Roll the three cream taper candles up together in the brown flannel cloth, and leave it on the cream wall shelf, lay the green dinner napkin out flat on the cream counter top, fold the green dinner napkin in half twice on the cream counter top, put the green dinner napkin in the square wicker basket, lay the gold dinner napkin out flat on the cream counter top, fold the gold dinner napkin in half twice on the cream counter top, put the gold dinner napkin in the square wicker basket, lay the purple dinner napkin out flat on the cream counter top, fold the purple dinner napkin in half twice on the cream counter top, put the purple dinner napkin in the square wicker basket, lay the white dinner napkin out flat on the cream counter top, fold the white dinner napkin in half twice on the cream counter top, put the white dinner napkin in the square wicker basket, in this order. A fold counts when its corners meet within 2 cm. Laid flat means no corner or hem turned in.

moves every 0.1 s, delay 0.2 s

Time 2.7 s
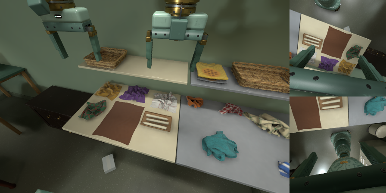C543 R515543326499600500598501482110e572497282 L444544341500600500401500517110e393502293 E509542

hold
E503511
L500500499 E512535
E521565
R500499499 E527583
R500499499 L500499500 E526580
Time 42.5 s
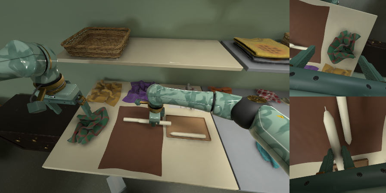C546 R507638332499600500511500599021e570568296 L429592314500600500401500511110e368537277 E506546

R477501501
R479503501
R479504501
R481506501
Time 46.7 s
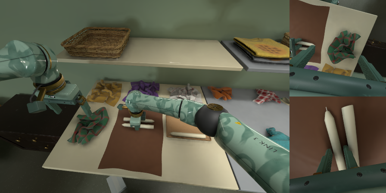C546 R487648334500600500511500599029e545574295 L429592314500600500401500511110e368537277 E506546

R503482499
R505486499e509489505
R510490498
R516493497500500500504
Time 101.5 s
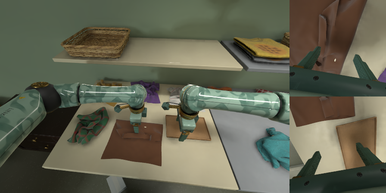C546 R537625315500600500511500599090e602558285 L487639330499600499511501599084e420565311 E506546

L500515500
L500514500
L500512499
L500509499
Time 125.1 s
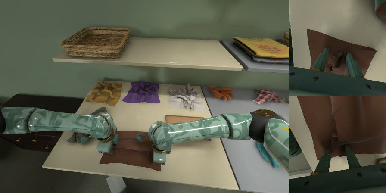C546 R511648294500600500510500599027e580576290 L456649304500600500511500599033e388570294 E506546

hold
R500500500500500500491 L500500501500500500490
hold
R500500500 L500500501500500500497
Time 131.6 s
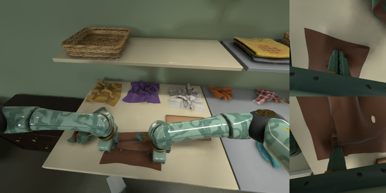C546 R511648295500600500510500599000e580575290 L456648305500600500511500599003e389570294 E506546

R501484502 L500483503e499487505
R500482503 L500482503e500486505
R500483504e501491503 L500483503e499489503
R501484504e502492502 L500484503
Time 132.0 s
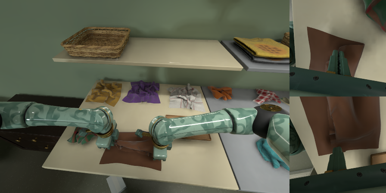C546 R511642296500600500510500599000e581571292 L456642306500600500511500599003e388566295 E506546

R501485506 L500485505
R501485510 L501485508
R501486513 L502485511
R501485515 L502485512
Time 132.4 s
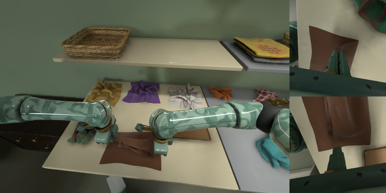C546 R511635299500600500510500599000e582567293 L456636308500600500511500599003e388562297 E506546

R501486515 L501485513
R502488514 L501487512
R501491511 L501491509
R501494508 L501494506
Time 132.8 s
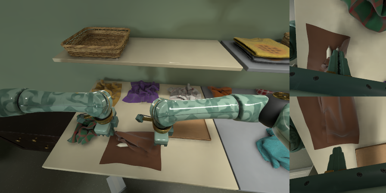C546 R512629305500600500510500599000e582563294 L457629314500600500511500599003e388558298 E506546

hold
R500499501
hold
hold
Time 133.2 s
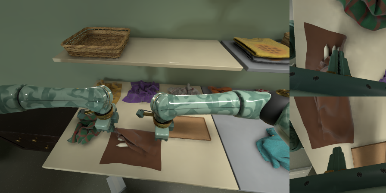C546 R512627308500600500510500599000e582561295 L457627316500600500511500599003e389557299 E506546

R499502496500500500510
R497505493500500500513
R494510488
R492514485501500500506
R492517482
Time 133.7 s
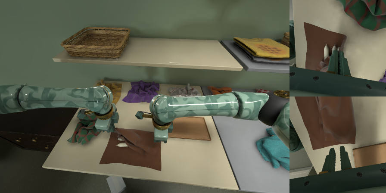C546 R511628306500600500511500599013e582561295 L457627316500600500511500599003e389557299 E506546

R491519481500500500507
R491520481 L500499500
R491519483500500500506
R493517486
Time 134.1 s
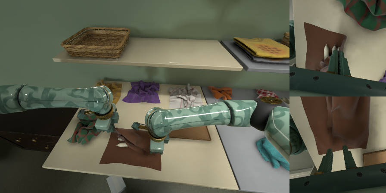C546 R508636299500600500511500599026e578567295 L457627316500600500511500599003e389557299 E506546

R496515491
R498513495
R499512498
R499511499
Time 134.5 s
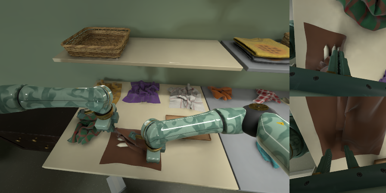C546 R505644294500600500510500599032e575572293 L457627316500600500511500599003e389557299 E506546

R499510499
R500508499
R500505500
hold
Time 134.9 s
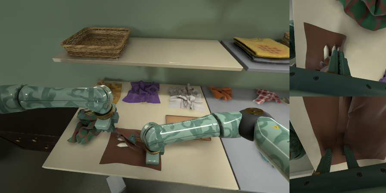C546 R505649293500600500510500599032e574576292 L457627316500600500511500599003e389557299 E506546

hold
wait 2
R500502500500500500490
R500502500500500500490
R500501500499500500490
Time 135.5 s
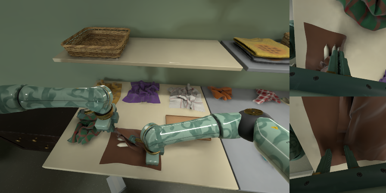C546 R504649294500600500510500599032e574576292 L457627316500600500511500599003e389557299 E506546

R500501499499500501504
R500502499499500501496
hold
R501502500500500500492
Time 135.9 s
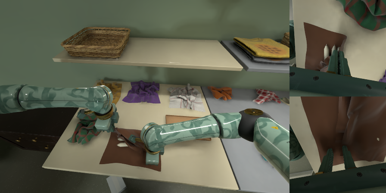C546 R504649294500600500510500599025e574576292 L457627316500600500511500599003e389557299 E506546

hold
R501502500499500500497
hold
R501502500
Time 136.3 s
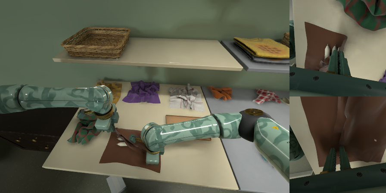C546 R505649294500600501510499599006e574576292 L457627316500600500511500599003e389557299 E506546

hold
R501502500500500500495
hold
hold
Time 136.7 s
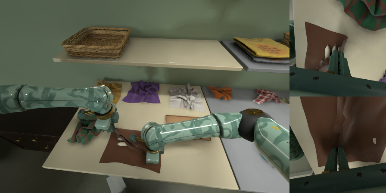C546 R505649294500600500510500599000e574576292 L457627316500600500511500599003e389557299 E506546

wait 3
R501499500500500500510 L500501497
R501495500500500500508 L499503494
R500490500 L499506491
R500486500500500500503 L499508488
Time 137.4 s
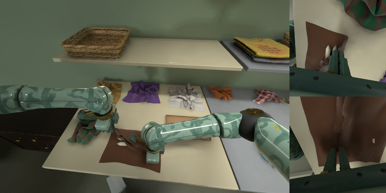C546 R505649294500600500510500599010e574576292 L457628315500600500511500599003e389557299 E506546

R500487499e501495502 L498509485
R500489500500500500503 L498510484
R499491500 L499511486
R499493501 L500511488
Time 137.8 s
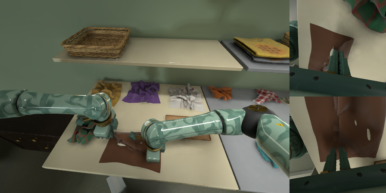C546 R505644294500600500510500599012e575574293 L456631310500600500510500599003e388559298 E506546

R498495501 L499511490
R497495501 L499512491
R496495502 L498513493
R495495503500501499504 L498514493
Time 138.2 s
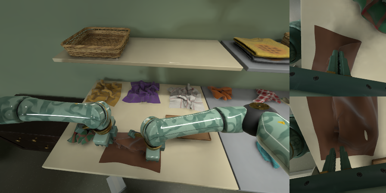C546 R504641295499600500510500599012e575572294 L456636305500600500511500599003e387562296 E506546

R495496503 L498514493
R495496503500500500500 L498514494
R495496503 L498513495
R496497503500500500503 L498511496
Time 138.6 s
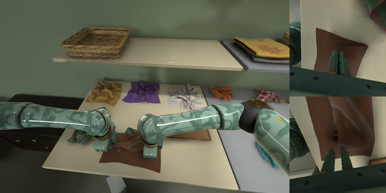C546 R502639296500600500511500599016e573570295 L455642302500600500511500599003e387566295 E506546

R496498502 L498508497
R496498502 L499505498
R497498501 L500502498
hold
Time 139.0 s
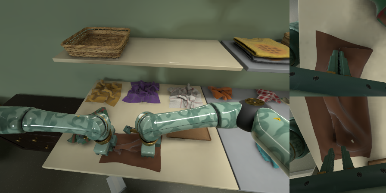C546 R500638297500600500511500599019e571569296 L454647301500600500511500599003e387568293 E506546

R500499500
L500500500
hold
R500500500
hold
L500499500500500500512
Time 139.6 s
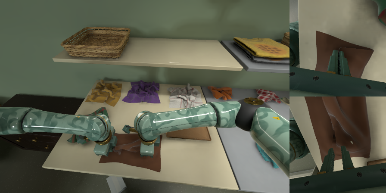C546 R500637298500600500511500599019e570569296 L454647301500600500511500599003e387569293 E506546

hold
hold
hold
hold
hold
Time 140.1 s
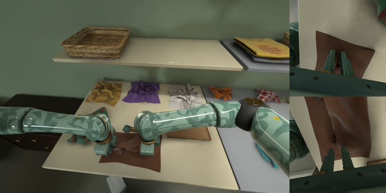C546 R500637298500600500511500599019e570569296 L454647301500600500511500599015e387569293 E506546

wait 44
L500500499500500500515
L500499499
hold
hold
L500499500
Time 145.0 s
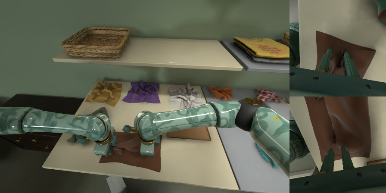C546 R500637298500600500511500599019e570569296 L454647301500600500511500599030e387569293 E506546

L500496500
L500493500
L501489500
L501486500
L501485500
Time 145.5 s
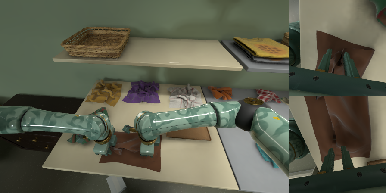C546 R500637298500600500511500599019e570569296 L454645301500600500511500599030e386568293 E506546

L501485500
L502488500
L503492500500500501497
L506496500
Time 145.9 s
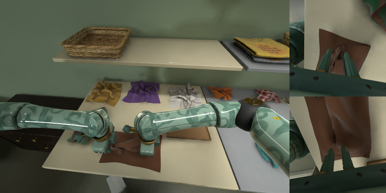C546 R500637298500600500511500599019e570569296 L455639301500600500511500599030e386564294 E506546

L509498501500500500496
L513499500
L517499500
L519500499
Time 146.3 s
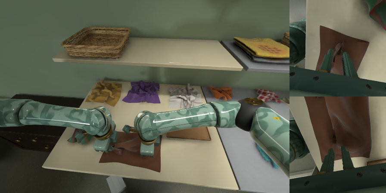C546 R500637298500600500511500599019e570569296 L457637301500600500511500599025e388564296 E506546

L518500500500500500495
L513500500
L509499499
L505499499
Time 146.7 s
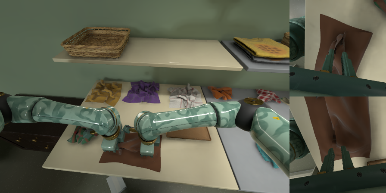C546 R499637298500600500511500599019e570569296 L465637301500600500511500599020e395565301 E506546

hold
hold
hold
R500501503 L501502503
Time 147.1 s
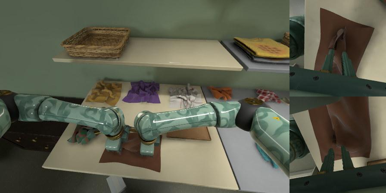C546 R499637298500600500511500599019e570569296 L467637301500600500511500599020e397565302 E506546

R500503507 L502504506
R500505511 L503506510
R500507513 L503508513
R500508513 L502509512
R501508511 L502508509
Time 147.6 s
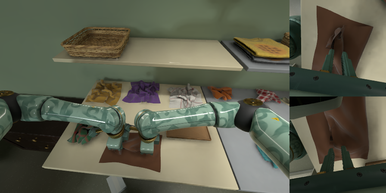C546 R500639301500600500511500599019e570570296 L468639304500600500511500599020e398566302 E506546

R501507507 L502508506
R500507503 L501509503
R500507502 L500508501
R500505502 L500506502
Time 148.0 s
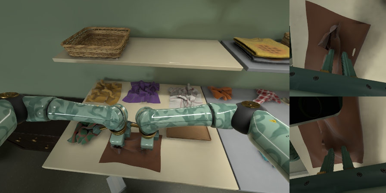C546 R500642306500600500511500599019e569572295 L469643308500600500511500599020e400568303 E506546

R500503503 L500503503
R500501504 L500501503
R501501506 L500501506
R501501508 L500501508
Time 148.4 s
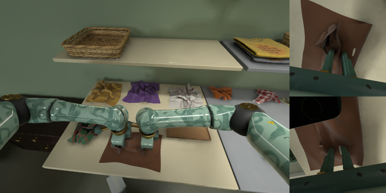C546 R500644307500600500511500599019e569573295 L469645309500600500511500599020e401570303 E506546

R501501509 L501501509
R501500509 L501501509
R501500510 L501501510
R501500511 L501501511
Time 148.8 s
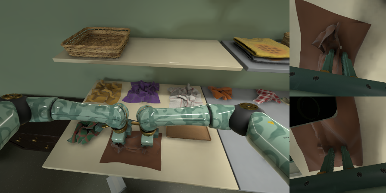C546 R500645310500600500511500599019e568573295 L469645312500600500511500599020e401569303 E506546

R501500511 L501501512
R501501511 L501501511
R501501510 L501501511
R501501510 L501500510
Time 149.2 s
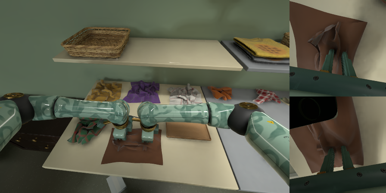C546 R501644314500600500511500599019e568573295 L470645317500600500511500599020e402569304 E506546

R501501509 L501499509
R501501508 L501499509
R501501508 L501500508
R500501506 L501500506
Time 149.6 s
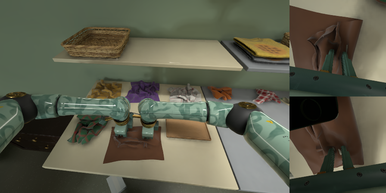C546 R501644318500600500510500599019e567573295 L470646321500600500511500599020e404569304 E506546

R500501504 L500500504
L500499502
R500501501 L500499501
hold
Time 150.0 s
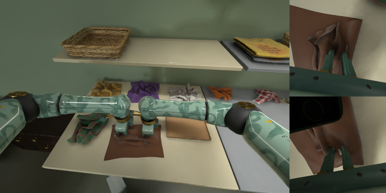C546 R501644321500600500511500599019e566573295 L471646324500600500511500599020e405569305 E506546

L500500500
hold
R501500499
R501497499 L499496499
R500494500 L499492499
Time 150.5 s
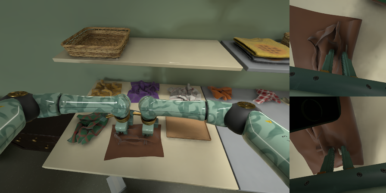C546 R501644321500600500511500599019e566573295 L471645324500600500511500599020e405569305 E506546

R500489500 L498487498
R500486500 L497484497
R500486500 L497484497
R500489500 L497488497500499500506
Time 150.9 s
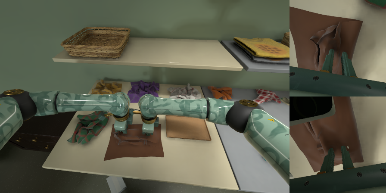C546 R502641321500600500511500599019e567571296 L470641323500600500511500599020e404567305 E506546

R500493501 L496492496501496500500
R500496500 L494495495502493499506
R500497500 L491497493502490498500
R500497501 L490497491502488498505
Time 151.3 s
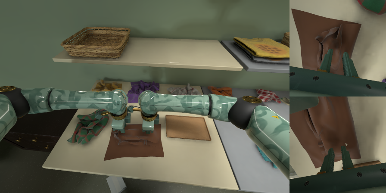C546 R501637322500600500511500599019e567568297 L468637322500600501507499600032e401564305 E506546

R500498501 L488497490503486499500
R500498501 L487498489504485499506
R500498501 L487498488504484498500
R500498501 L487498488504484497506
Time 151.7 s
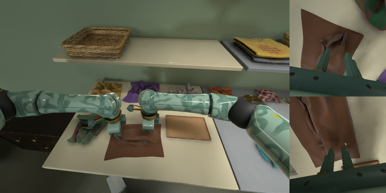C546 R502636322500600500511500599019e567568297 L464635318502600506487494599043e395563301 E506546

R500498501 L487498488504484498500
R501498502 L487499488504483498506
L489499488503483498500
R500499501 L490499489503483498505
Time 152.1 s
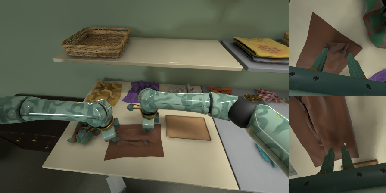C546 R502635323500600500511500599019e567567297 L458635313503599513463489592055e388563297 E506546

R500499501 L493499490504484498500
R500499501 L495500491504484498504
R500499501 L500500492504485496500
L504500493504485495505
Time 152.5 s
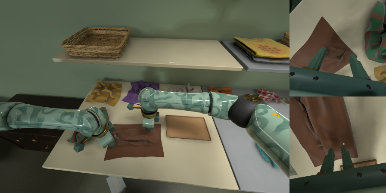C546 R502635324500600500511500599019e567567297 L454634309502598519441486579064e383563292 E506546

R500499500 L508501493504485494500
L512501492505485494504
L516502492505484494500
R498500500 L518503492505484494504
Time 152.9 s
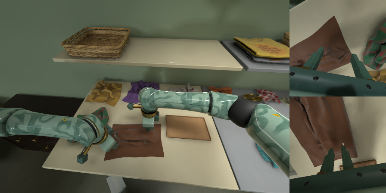C546 R502635324500600500511500599019e567567297 L456635306505596526423487563073e383566291 E506546

R496501499 L520503492505484493500
R495501499 L521503492505484493505
R493501499 L521504493504485494500
R492501498 L521504494504486495504
